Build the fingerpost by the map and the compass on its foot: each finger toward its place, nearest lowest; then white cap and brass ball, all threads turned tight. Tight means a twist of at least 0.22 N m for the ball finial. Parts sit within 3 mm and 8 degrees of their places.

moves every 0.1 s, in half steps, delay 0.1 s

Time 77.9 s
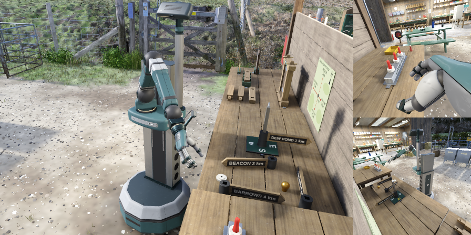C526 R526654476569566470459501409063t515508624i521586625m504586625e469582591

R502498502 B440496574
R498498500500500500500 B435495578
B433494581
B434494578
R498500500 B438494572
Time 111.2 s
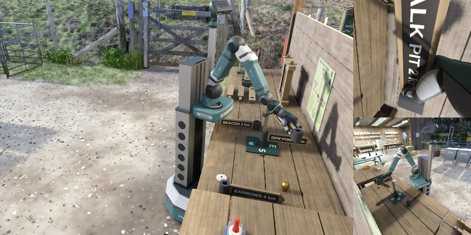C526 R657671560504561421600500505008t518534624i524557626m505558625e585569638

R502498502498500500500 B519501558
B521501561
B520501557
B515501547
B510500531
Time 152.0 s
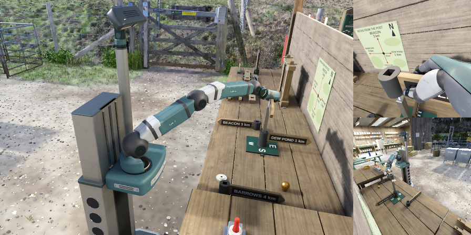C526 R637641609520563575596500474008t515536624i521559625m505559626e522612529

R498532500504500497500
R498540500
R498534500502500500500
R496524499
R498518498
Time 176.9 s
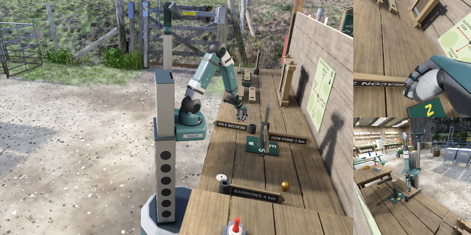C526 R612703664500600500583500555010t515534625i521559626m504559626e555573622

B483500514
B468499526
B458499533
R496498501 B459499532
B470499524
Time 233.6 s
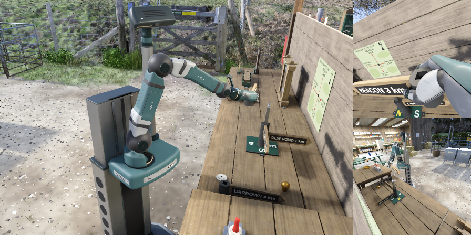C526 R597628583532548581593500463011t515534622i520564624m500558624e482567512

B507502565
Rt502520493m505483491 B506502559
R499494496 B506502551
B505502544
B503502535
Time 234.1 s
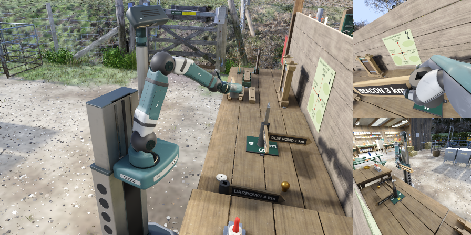C526 R581628612514548586599500484011t514534622i520564624m500558624e484567518

R501496496 B502502526
B501502518
R501496496
hold
hold
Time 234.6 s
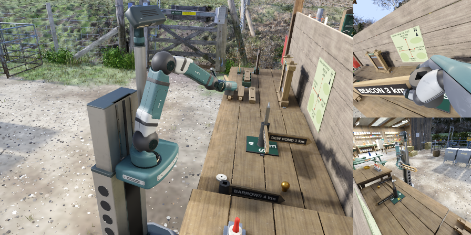C526 R576628619509548587599500490012t514534622i520564624m500558624e485567519

hold
hold
Rt502520493m505482490
hold
hold
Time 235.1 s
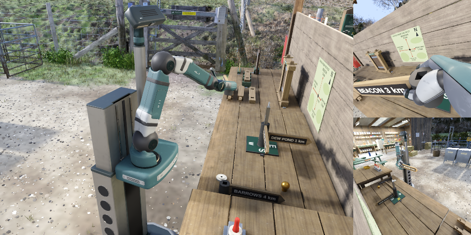C526 R576628619508548587600500490012t514534622i520564624m503558624e485567520

R504496499m500485492 B500500500
R524500505500502500500
R552506514502504500500
R580512521502508500500
R596514522502508500500
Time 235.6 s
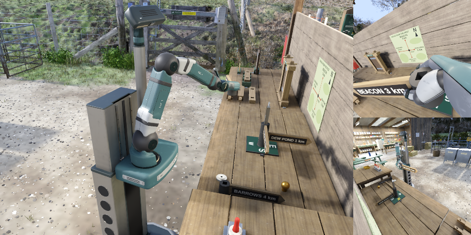C526 R583629622510548587599500488011t513534622i520563624m506558624e488569523

R604512520504510499500
R607512517504510499500
R607512513504510499500t504520493
R608514509504510497500
R609512507504510497500
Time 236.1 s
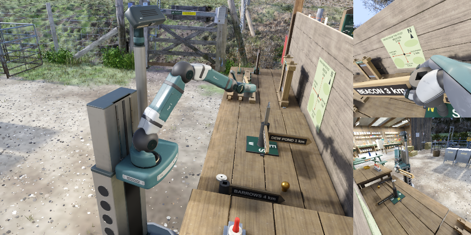C526 R610634628517545588598501480011t513534623i520563624m506558624e506580534

R609512505504510497500
R606510501504510499500
R599510496504510499500
R580506494504508497500t505520493
R560502494504506497500
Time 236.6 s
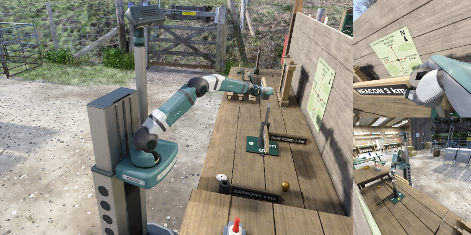C526 R637638630524542587596501473011t514534623i520563624m506558624e523600541

R531496494
R511492494
hold
hold
R499512496
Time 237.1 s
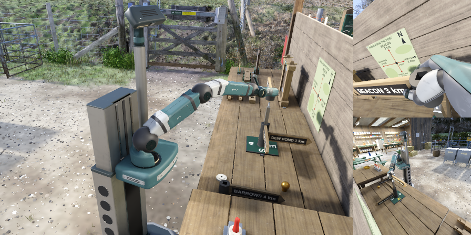C526 R643639629527541587596500471011t514534623i520563624m506558624e528608542

R499530496498500500500
R499542496t505521493
R499538496
R497528496
R497520496
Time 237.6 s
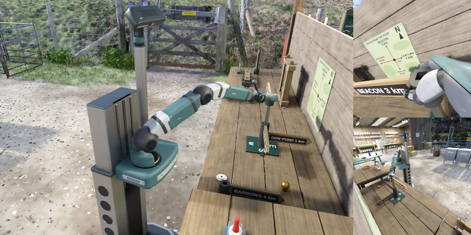C526 R643648629527541587596500471012t514534623i520563624m506558624e529610543

R498516498
R500516498
Rt506521492
R497498496
hold
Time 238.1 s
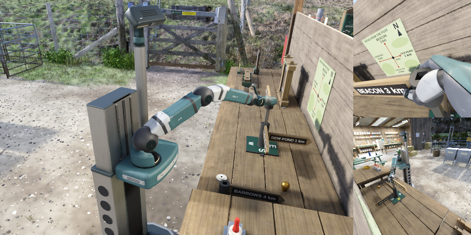C526 R643653629527541587596501471012t515534623i520563624m506558624e530612543

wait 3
R497492496
hold
R497492496
hold
hold
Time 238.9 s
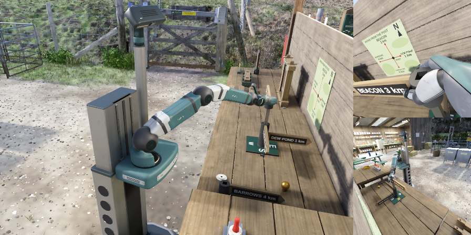C526 R643652629527541587596500471011t516534623i520563624m506558624e530612543

R497502496
R497512496
R497526496
R497536496
R497548496
R499560496
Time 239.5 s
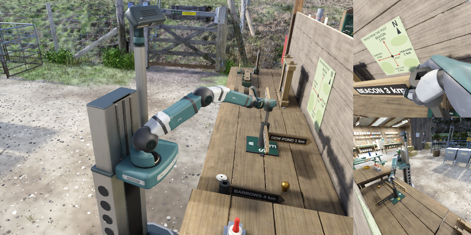C526 R643658629526541587596500471011t516534623i520563624m506558624e530614544

R499574496
R499576496
R499560494
R499540494
R499524494
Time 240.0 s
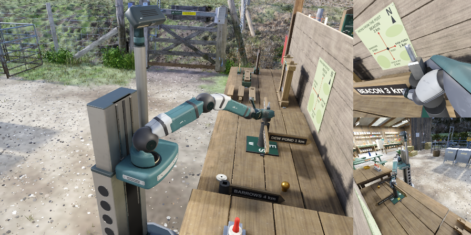C526 R643675629526542587596501471011t516534623i520563624m506558624e533622546

R499514494
R499508494
hold
hold
hold
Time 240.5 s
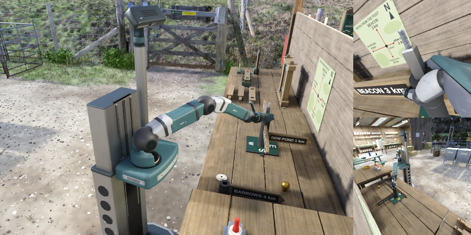C526 R643680629526542587596501471011t516534623i520564624m506558624e534625546

R499494494t503515495i500497499m499488494
R499492496t501505499i500499500m499496498
Rt500499500i500501500m500501500
R499490494t500497500i500503500m501503500
Rt500495500i500504500m501504500
R500496492t500481501i500518501m501515500
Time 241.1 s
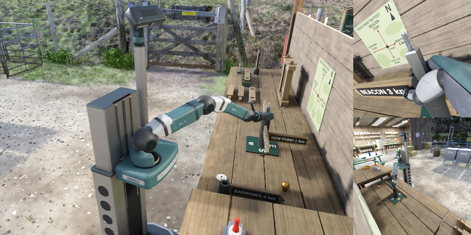C526 R642678630526541587596500471017t516533623i521568624m506562625e533625546

R502478489t500477502i500526501m500523500
R499456484t499481501i500525500m499519500
R494446462500504500500i500507500m498512500
R489450443500506500500i500494500m499504500
R480460422500508502500t500498500m499501500
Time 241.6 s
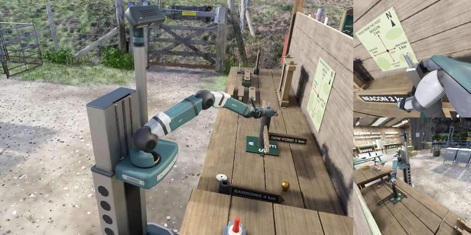C526 R642670625528541587595500469064t515510624i521593625m505585625e532617544

R466472413498508502500
R439488418
R414502426496502501500
R392512442494498501500
R385516464494494501500
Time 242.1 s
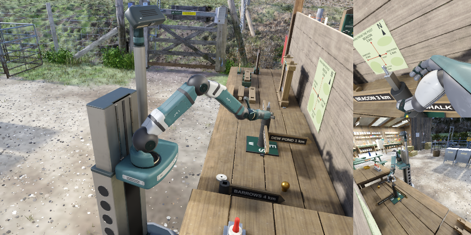C526 R627665604532543585594500465063t515508624i521586625m504586625e523595534

R388520510494488501500
R396520553492482502500
R414518578495480503500
R431514581496482503500
R446512568496484501500
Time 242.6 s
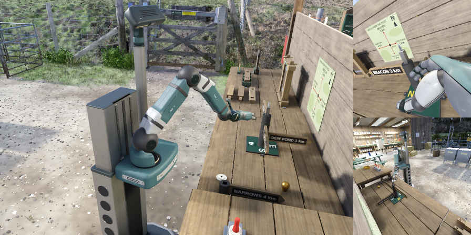C526 R601670612520547586597500477063t515508624i521586625m504586625e512585534

R461508551496488501500
R479502527
R490500510
hold
hold
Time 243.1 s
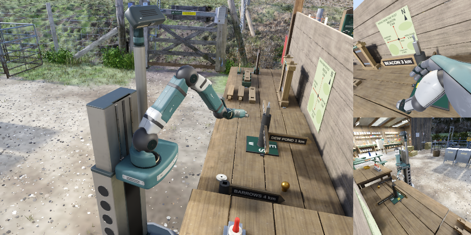C526 R594671621514549586599500484063t515508624i521586625m504586625e510586539

hold
hold
R502500502
hold
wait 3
B499500494
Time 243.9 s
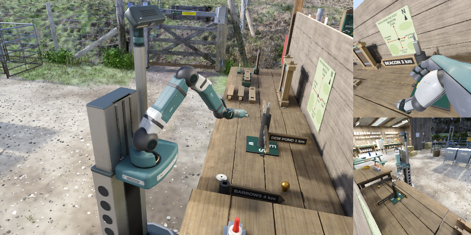C526 R595671621514549586599500484063t515508624i521586625m504586625e511587539

B498500484
B497500472
R502500498 B496500461
B495500451
R502500498 B494500442
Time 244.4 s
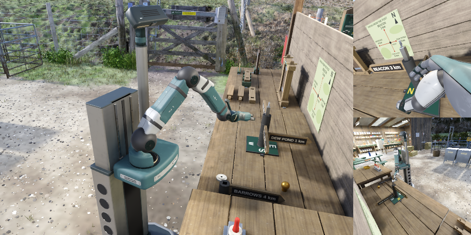C526 R603672608522549585597500475063t515508624i521586625m504586625e512587535

B493500435
B492501428
B492501423
R500500498 B492501419
B492501418
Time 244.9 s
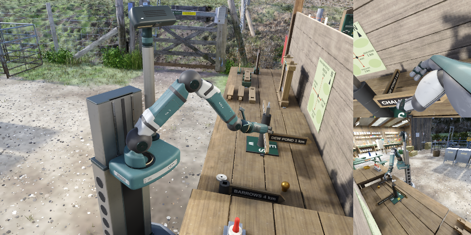C526 R621672568543549576587500451063t515508624i521586625m504586625e513587522

B491501418
B491501420
B492501424
B493501428
B493501435
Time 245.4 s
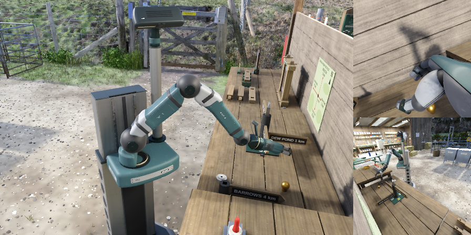C526 R627672520563549561569500428063t515508624i521586625m504586625e511587505

B494501443
B495501453
R500498500 B497500463
B498500474
R500500502 B499500485
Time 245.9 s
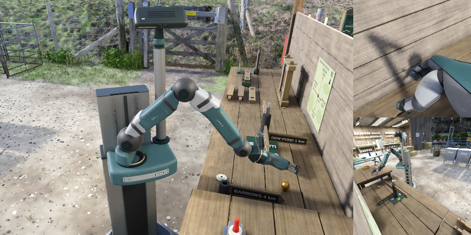C526 R624671490573549549556500417063t515508624i521586625m504586625e507587495

R501500504 B498500493
B494500494
B487500488
B479501480
R498500498 B472501474
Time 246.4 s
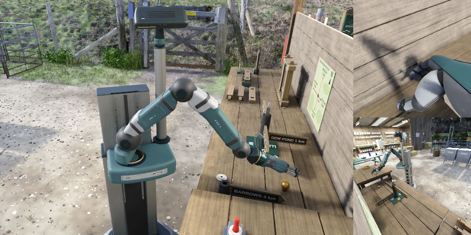C526 R622672486574549546552500415063t515508624i521586625m504586625e505587495

B465501470
B459501465
B452502456
R500498498 B446503449
B442503445
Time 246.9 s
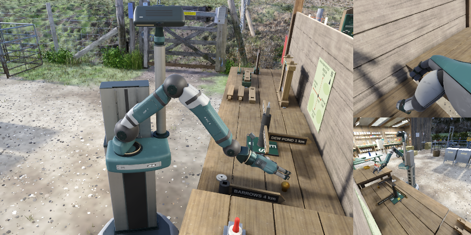C526 R611672481580549535540500408063t515508624i521586625m504586625e498587506

B438503442
B433504437
R498500500 B430504433
B428505432
B426505430
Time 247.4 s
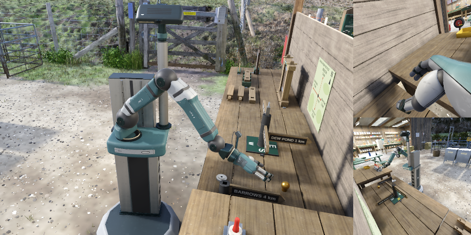C526 R593671478586549516518500402063t515508624i521586625m504586625e488587527

B426505430
B426505431
B426505429
B427505431
B429505433
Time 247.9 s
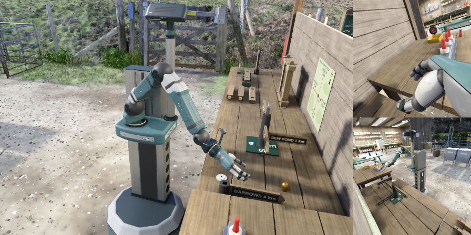C526 R571671479587549493492500400063t515508624i521586625m504586625e482587554

B432505436
B436504440
B440504445
B446503450
B451503455
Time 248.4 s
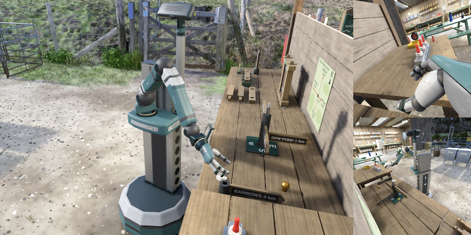C526 R553671485583549473469500405063t515508624i521586625m504586625e484587578

B456502461
R500500500 B462502468
R502500500 B469501474
B477501481
B484501488
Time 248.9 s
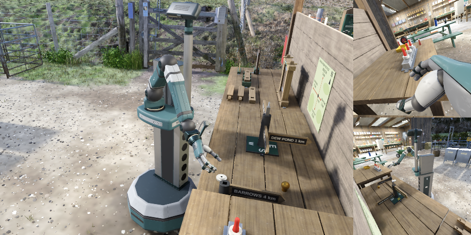C526 R543671490579549462457500410063t515508624i521586625m504586625e487587593

R500500500 B492501494
hold
hold
hold
hold
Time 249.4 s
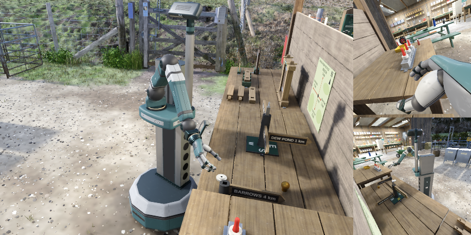C526 R543672491578549461456500410063t515508624i521586625m504586625e489587596

hold
hold
hold
hold
hold
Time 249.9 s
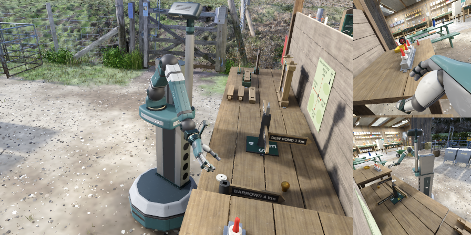C526 R543671491578549461455500410063t515508624i521586625m504586625e489587596

R514516507500498500500t500501500i500499500m500499500 B500500500
R532536516500494500500
R550556527500490500500
R560568535500488500500
R565576540500488500500
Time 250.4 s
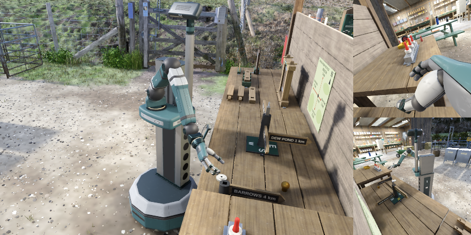C526 R550680495580549465460500408061t515509624i521585625m504585625e492590594

R567580542500488500500
R561574541500488500500
R554562536500490500500
R543548530500492500500
R531536522500494500500
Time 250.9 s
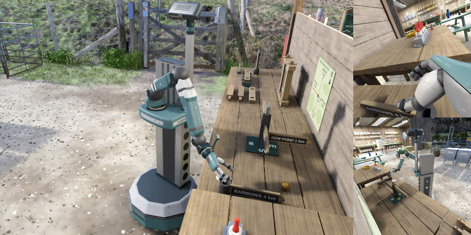C526 R566698505583549473470500405061t515509624i521585625m504585625e503602589

R517518513
hold
hold
hold
R500524500
R500548500
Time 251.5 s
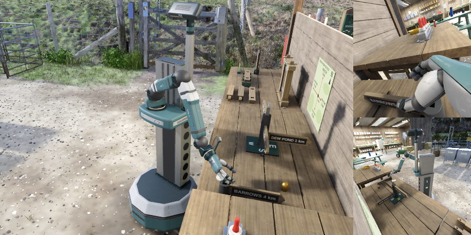C526 R569702507584549475472500404061t515509624i521585625m504585625e506605588

R500560500
R500556500
R498552500
R500552500
R500548500
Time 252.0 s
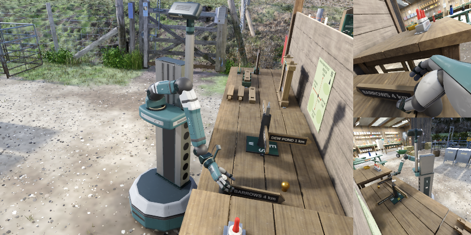C526 R569715507584549475472500404061t515509624i521585625m504585625e508615584

R498540500
R498526500
hold
hold
hold
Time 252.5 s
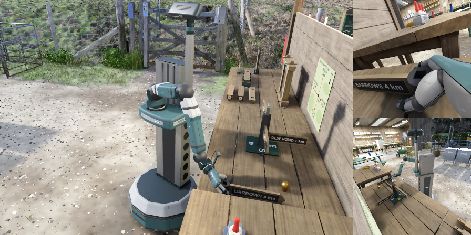C526 R569724507584549475472500404061t515509624i521585625m504585625e510623582

Rt500506500i500494500m500495500
hold
Rm500495500
Rt500504500i500495500m500495500
Rt500504500i501495500m500495500
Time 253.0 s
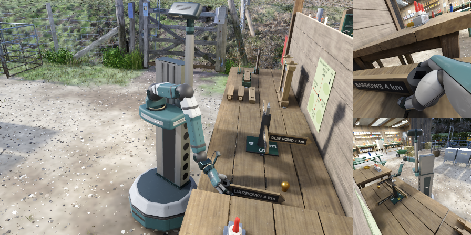C526 R569724507584549475472500404050t515514624i521579625m504580625e510623582

Rt500504500m500495500
Rt500504500i500495500m500495500
Rt500504500i500496500m500495500
Rt500504500i500496500m500495500
Rt500504500i500496500m500495500
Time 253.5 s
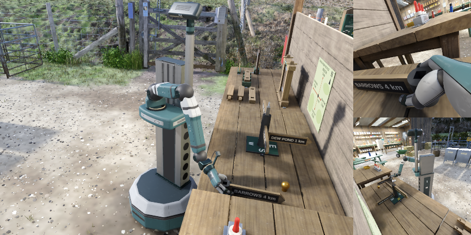C526 R569724507584549475472500404037t515520624i521572625m504572625e510623582

Rt500504500i500501500m500495500
Rt500504500m500495500
Rt500504500m500495500
Rt499504500m500495500
Rt499504500m500495500
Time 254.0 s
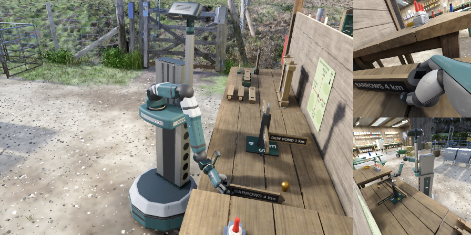C526 R569724507584549475472500404028t516525624i521573625m504564625e510623582

Rt500504500m500495500
Rt500504500m500495500
Rt500504499i500497500m500499499
Rt501514496i499490498m500496497
Rt502524491i499484496m500492496
Rt502525491i499485496m500491496
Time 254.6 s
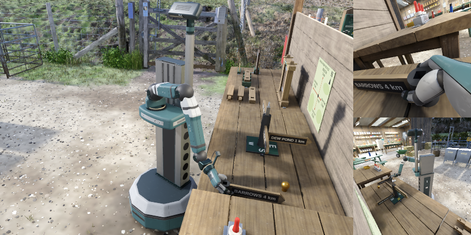C526 R569724507584549475472500404020t515530624i521570625m504561625e510623582

Rm501489495
R500492502i500493499m501488495
R500478502i500494499
R500454500
R500430500
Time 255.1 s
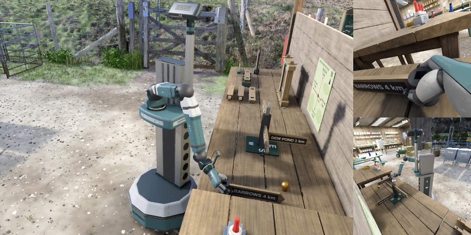C526 R569723507584549475471501404011t514535622i520561623m504560625e510621582

R498414502
R499402504
R499398516500498500500
R501400536500496500500
R502404553500494500500
